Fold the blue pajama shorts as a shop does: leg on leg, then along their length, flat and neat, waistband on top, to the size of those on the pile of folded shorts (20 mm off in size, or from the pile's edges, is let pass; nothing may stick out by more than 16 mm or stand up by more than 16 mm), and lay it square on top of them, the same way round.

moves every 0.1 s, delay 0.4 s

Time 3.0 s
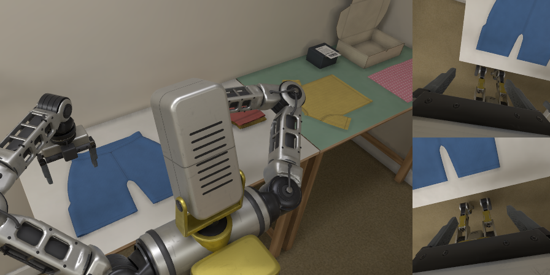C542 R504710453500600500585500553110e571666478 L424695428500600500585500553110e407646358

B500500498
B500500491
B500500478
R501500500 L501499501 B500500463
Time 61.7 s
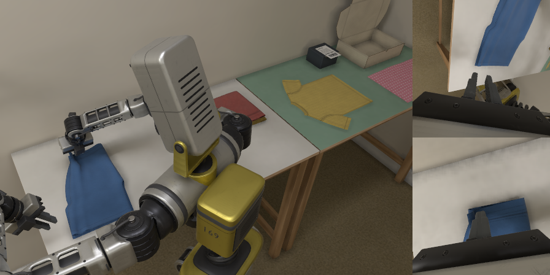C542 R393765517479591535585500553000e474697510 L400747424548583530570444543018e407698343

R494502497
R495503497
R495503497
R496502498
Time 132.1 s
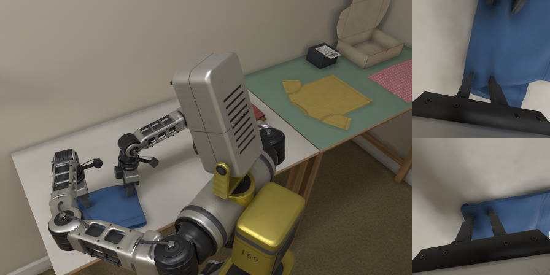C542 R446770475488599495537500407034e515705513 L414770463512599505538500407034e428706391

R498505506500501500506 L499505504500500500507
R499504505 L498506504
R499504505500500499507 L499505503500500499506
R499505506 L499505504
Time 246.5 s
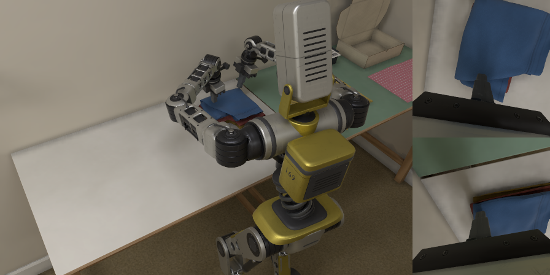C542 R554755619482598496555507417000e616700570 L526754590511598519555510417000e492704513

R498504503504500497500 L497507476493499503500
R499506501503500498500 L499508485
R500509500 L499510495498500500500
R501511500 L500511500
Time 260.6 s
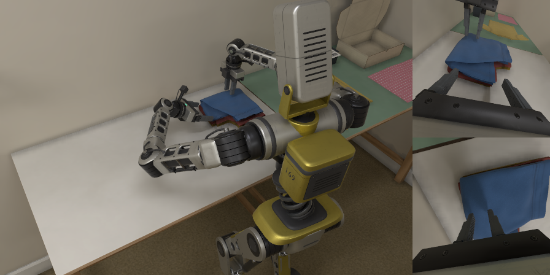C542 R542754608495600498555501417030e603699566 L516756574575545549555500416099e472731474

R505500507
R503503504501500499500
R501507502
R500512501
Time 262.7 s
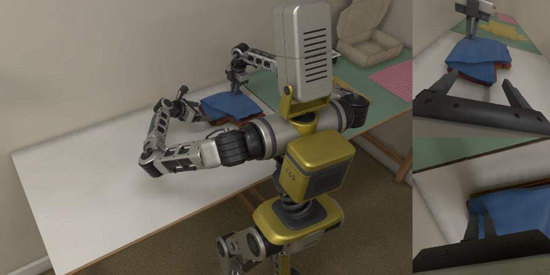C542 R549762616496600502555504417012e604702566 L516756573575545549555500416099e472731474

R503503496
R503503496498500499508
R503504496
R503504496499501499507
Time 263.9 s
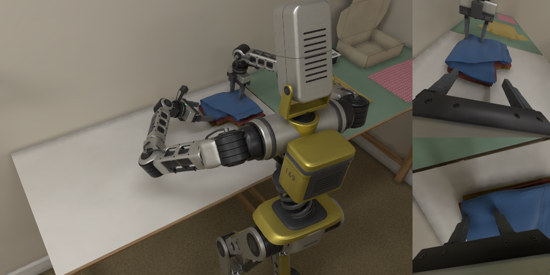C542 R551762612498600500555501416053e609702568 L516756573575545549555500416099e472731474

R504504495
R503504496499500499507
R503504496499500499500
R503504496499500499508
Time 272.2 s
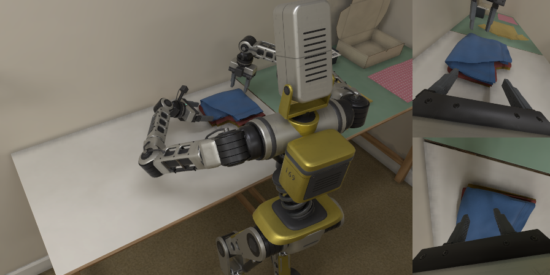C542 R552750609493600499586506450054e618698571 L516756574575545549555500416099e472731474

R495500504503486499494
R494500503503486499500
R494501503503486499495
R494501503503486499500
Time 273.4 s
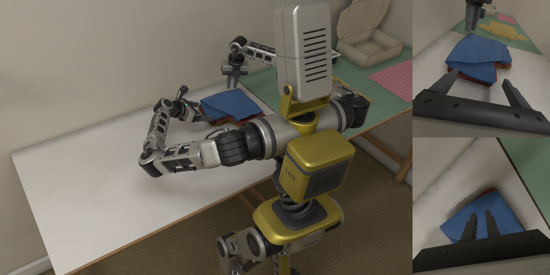C542 R545751613495600507599504512019e607696568 L516756574575545549555500416099e472731474

R494505504503487499500
R496507503502492500500
R499510502
R500512501
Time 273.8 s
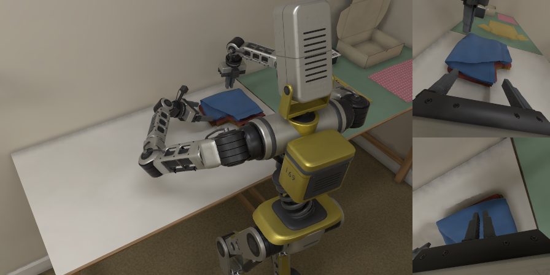C542 R542753615495599510593501536009e603696566 L516756574575545549555500416099e472731474

R499512500
R499512500
R500512501
R500507501500500500497
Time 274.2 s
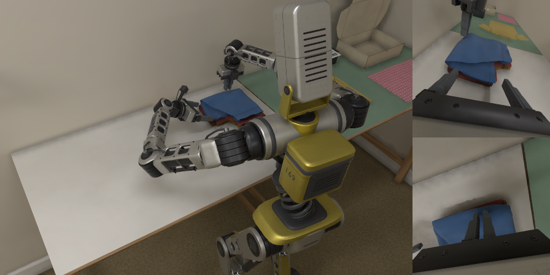C542 R541757616494599511589500545009e600698565 L516756574575545549555500416099e472731474

R500502500
R500500500500500500507
hold
hold
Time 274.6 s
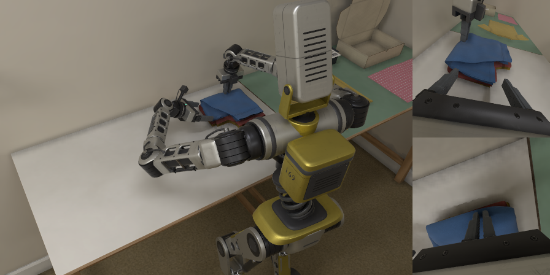C542 R540762616494599511589500545008e599700564 L516756574575545549555500416099e472731474

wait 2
R500501500
R500502500
hold
R500502500
hold
R500503500
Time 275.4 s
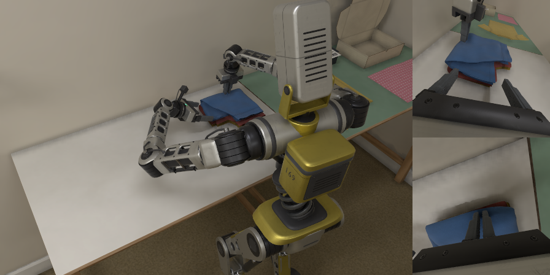C542 R540761616494599511589500545008e599701564 L516756573575545549555500416099e472731474

R500502500500500500510
R500502500
hold
R500503501
R500503501500500500510
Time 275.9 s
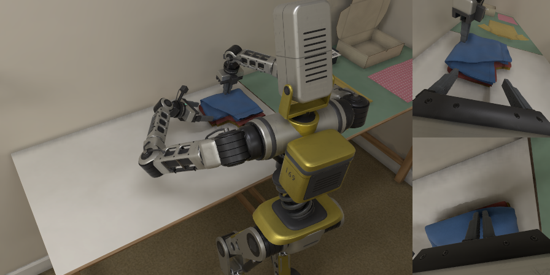C542 R540762616494599511589500545008e599701564 L516756573575545549555500416099e472731474

hold
R500503500
hold
R500503500500500500510
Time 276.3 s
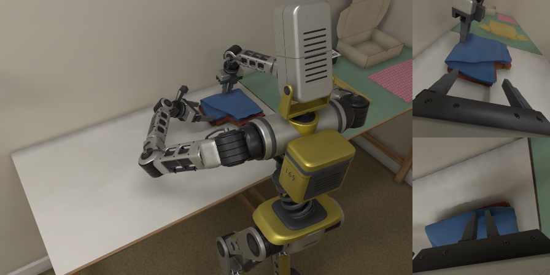C542 R540762616494599511589500545027e598701564 L516756573575545549555500416099e472731474

hold
hold
hold
R501503501500500499510
hold
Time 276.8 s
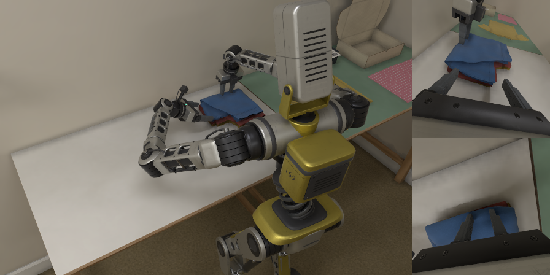C542 R540762616494599512589500545036e598701564 L516756573575545549555500416099e472731474

R500504500500500500500
hold
R501503501500500500510
hold
hold
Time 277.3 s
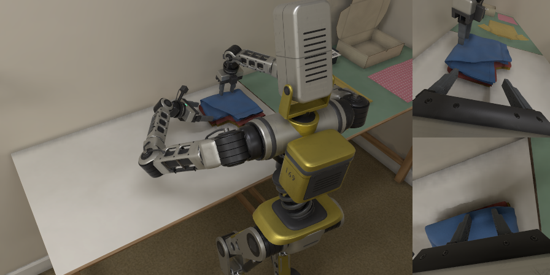C542 R540762616494599512589500546046e598701563 L516756573575545549555500416099e472731474

R501504500
R501504500500500500510
hold
hold
R501503501
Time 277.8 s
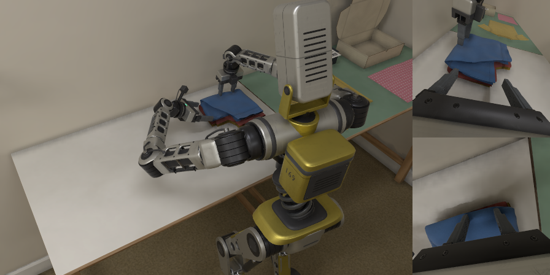C542 R540762616494599512589500546055e598701563 L516756573575545549555500416099e472731474

R501503501499500500511
hold
hold
hold
R501504501500501500510
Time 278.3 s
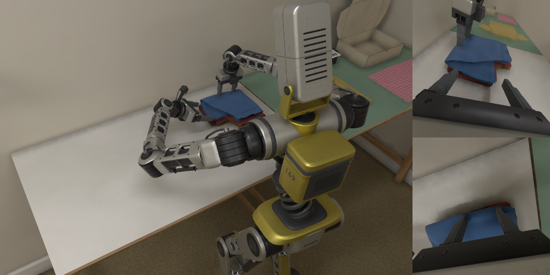C542 R540762616494599512589500546064e598701563 L516756573575545549555500416099e472731474

hold
hold
R501503500
R501503500500500500510
hold
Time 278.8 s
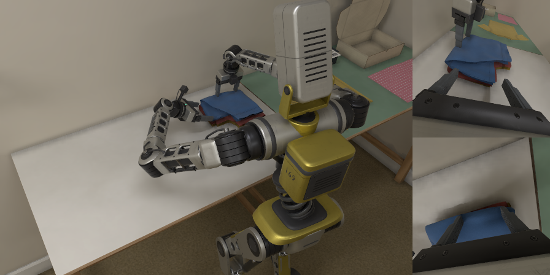C542 R540762616494599511589500546085e598701563 L516756573575545549555500416099e472731474

hold
hold
R501503501500500499510
hold
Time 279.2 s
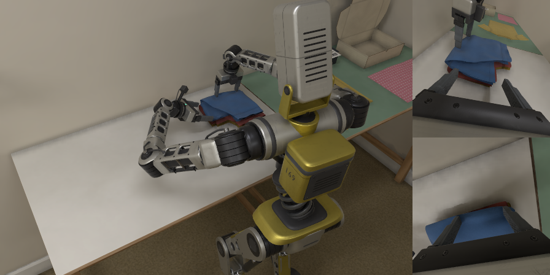C542 R540762616494599511589500546094e598701563 L516756573575545549555500416099e472731474

hold
hold
hold
hold
hold
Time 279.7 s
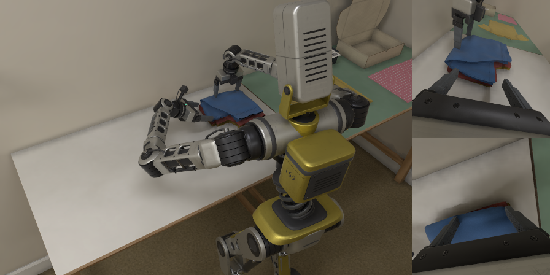C542 R540762616494599511589500546104e597701563 L516756573575545549555500416099e472731474

hold
R500496500
R501491500
R501488501
R500488500500500501490
R498490499501499501490
R496493498502499501464
R492495496502498501500
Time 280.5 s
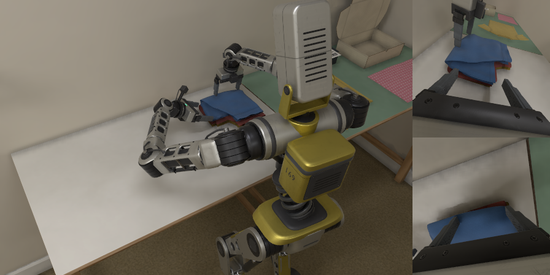C542 R540760616495599511589500546104e598700564 L516756574575545549555500416099e472731474

R488497494502497501460
R484498491502497501478
R481498490502498501477
R480498489501498501500
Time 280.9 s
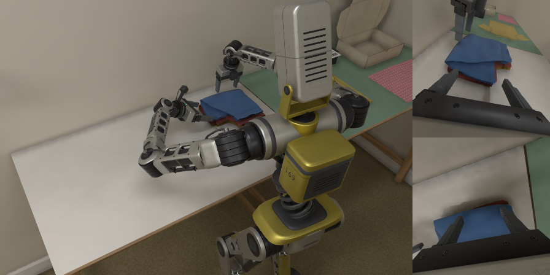C542 R539755616493599513588500547067e600698565 L516756574575545549555500416099e472731474

R480499489501498501489
R482499490
R485500492501499500500
R491500495501499500500
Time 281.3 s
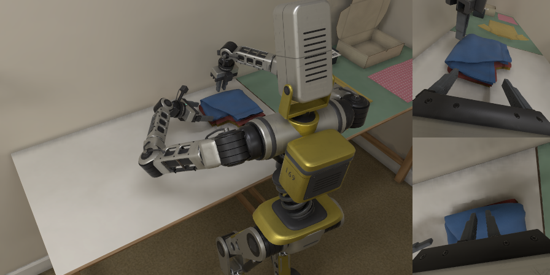C542 R533754612491598515587500550020e598697564 L516756574575545549555500416099e472731474

hold
hold
hold
hold
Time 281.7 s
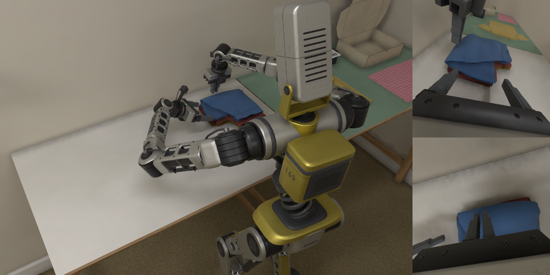C542 R525754607490598516585500552008e592697560 L516756574575545549555500416099e472731474

R497501494499500499500
R494502488497500498500
R493502485496499498500
R494502485496499498500
R494502485496500498500
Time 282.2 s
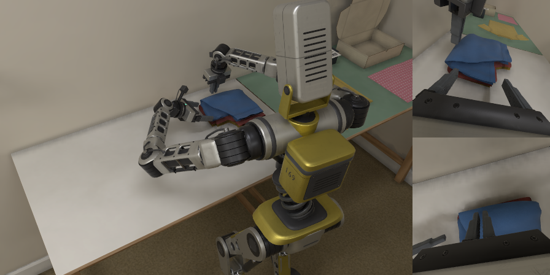C542 R524754607490598517585500552008e591697560 L516756574575545549555500416099e472731474

R494502486497500498500
R496505491
R499509497
R500510501
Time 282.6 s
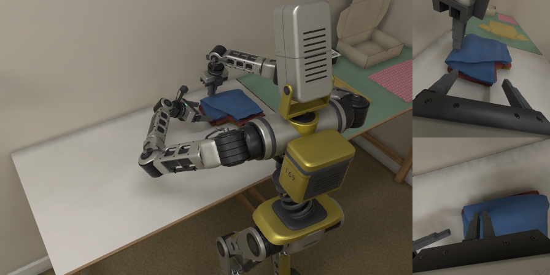C542 R522755602493599512585500553008e587697557 L516756574575545549555500416099e472731474

R499510501
R499510500
R500509499
R500506500
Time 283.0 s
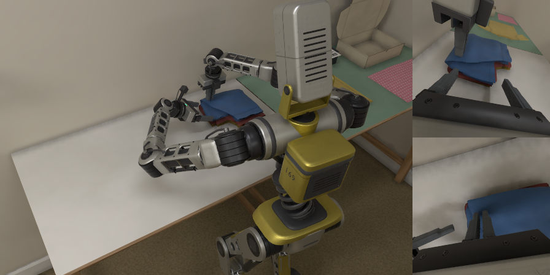C542 R520757597494599509585500553008e585698555 L516756574575545549555500416099e472731474

hold
R500500500499500500500
hold
hold
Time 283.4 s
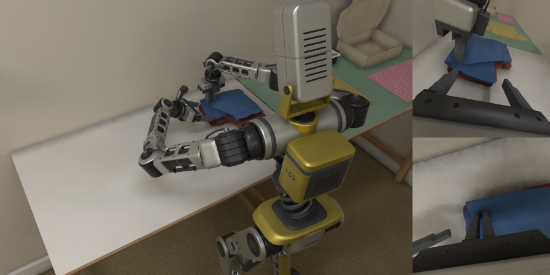C542 R520761597494599509585500553008e584700554 L516756574575545549555500416099e472731474

hold
R500501500
R500502500
hold
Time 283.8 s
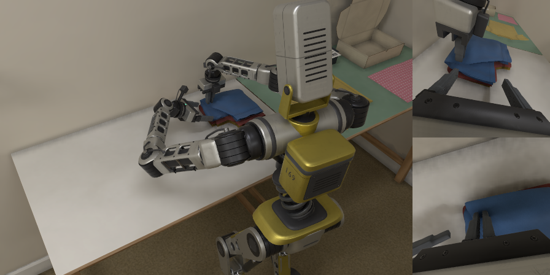C542 R520762598494599508585500553008e583700554 L516756574575545549555500416099e472731474

R500502500
hold
R500502500500500500507
hold
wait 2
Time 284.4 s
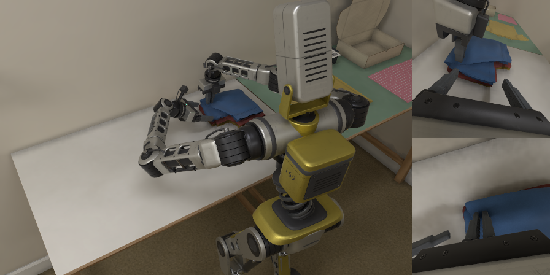C542 R520762598494599509585500553008e583700553 L516756573575545549555500416099e472731474

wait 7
R500503500
hold
R501502500
hold
hold
hold
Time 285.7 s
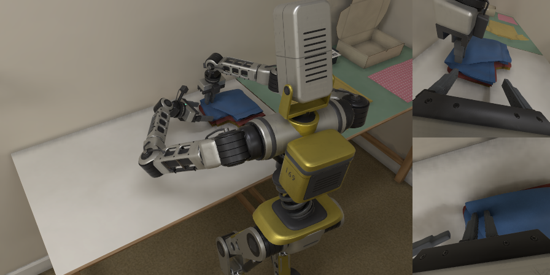C542 R520762597494599509585500553014e583700553 L516756573575545549555500416099e472731474

R500502501
hold
hold
hold
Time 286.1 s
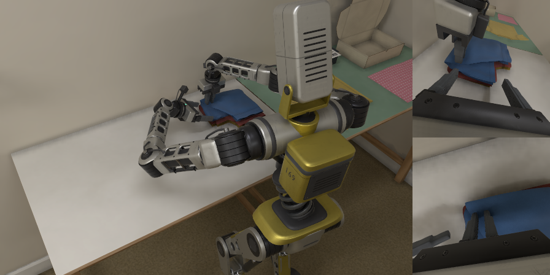C542 R520762597494599509585500553014e583700554 L516756573575545549555500416099e472731474

R501503500
hold
hold
R500503501
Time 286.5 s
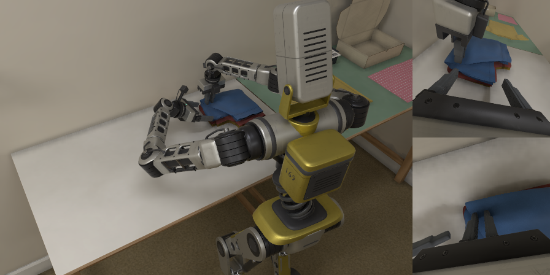C542 R520762598494599509585500553014e583700553 L516756573575545549555500416099e472731474

hold
hold
R501504500
hold
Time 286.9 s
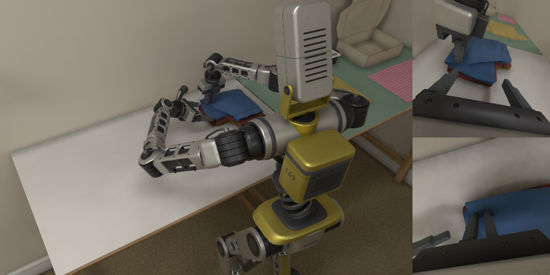C542 R520762597494599509585500553014e583700553 L516756573575545549555500416099e472731474

hold
R500503501
hold
hold
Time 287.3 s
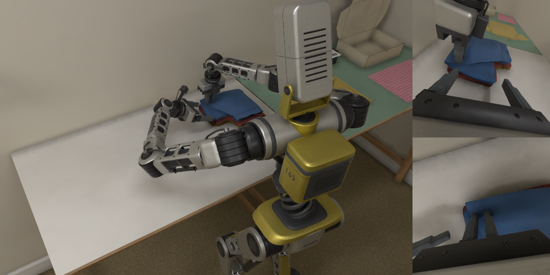C542 R520762597494599509585500553014e583700553 L516756573575545549555500416099e472731474

hold
hold
hold
hold
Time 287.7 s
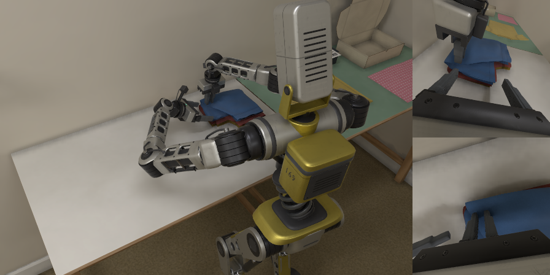C542 R520762598494599509585500553014e582700553 L516756573575545549555500416099e472731474

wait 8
R501504501
hold
hold
hold
R500503501
R500503501500500500506
hold
hold
R502502501
